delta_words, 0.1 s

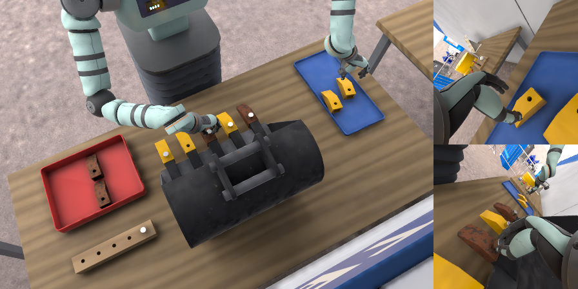R -68 941 510, 0 100 0, 89 0 45, 8, tips 12 30 104, 21 52 105, 5 50 105. L 450 964 738, 0 100 0, -99 0 -14, 52, tips 12 -7 104, 18 -71 106, 3 -71 105. Base. Camera 1051, -4 90 44, 100 4 0

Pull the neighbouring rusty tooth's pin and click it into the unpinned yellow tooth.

R up 7 tipaway 0 close 8t503518493i497489496m500492496 L right 0 open 1t500500500i500500500 B500500500
